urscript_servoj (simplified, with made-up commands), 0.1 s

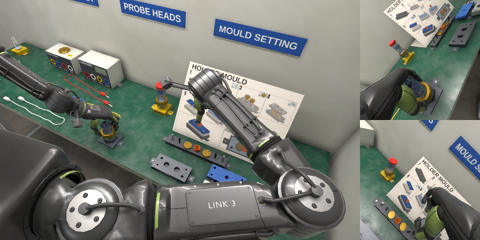R joints 101 73 -95 121 68 -68 51, 466 -291 224, 0 0 -100, 100 5 0, 28, tips 16 17 106, 16 76 108, 6 44 74, -10 41 66, -21 39 59. L joints 105 32 -134 122 34 -36 85, 410 65 63, -2 -1 -100, -79 62 1, 49, tips 14 -18 124, 21 -81 126, 4 -82 126, -12 -75 122, -28 -77 109. Torso joints 422. Camera -38 -373 738, 65 20 -73, 31 -95 2
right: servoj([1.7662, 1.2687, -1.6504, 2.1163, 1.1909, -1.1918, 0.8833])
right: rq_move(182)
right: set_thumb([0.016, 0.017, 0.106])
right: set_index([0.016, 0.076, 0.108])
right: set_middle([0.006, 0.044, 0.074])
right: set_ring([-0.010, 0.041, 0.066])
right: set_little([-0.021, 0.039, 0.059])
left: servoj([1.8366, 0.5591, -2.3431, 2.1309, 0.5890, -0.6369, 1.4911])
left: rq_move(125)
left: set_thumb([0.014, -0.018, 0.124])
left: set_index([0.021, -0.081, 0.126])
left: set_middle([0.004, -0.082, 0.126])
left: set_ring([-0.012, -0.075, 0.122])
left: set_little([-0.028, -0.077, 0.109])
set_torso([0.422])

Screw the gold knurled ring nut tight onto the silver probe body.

right: servoj([1.7668, 1.2696, -1.6502, 2.1176, 1.1907, -1.1926, 0.8837])
right: rq_move(181)
right: set_index([0.016, 0.077, 0.108])
right: set_little([-0.021, 0.040, 0.059])
left: servoj([1.9573, 0.4918, -2.5158, 2.0348, 0.6831, -0.2394, 1.2006])
left: rq_move(164)
left: set_thumb([0.016, -0.030, 0.122])
left: set_index([0.020, -0.070, 0.124])
left: set_middle([0.004, -0.076, 0.124])
left: set_ring([-0.013, -0.075, 0.122])
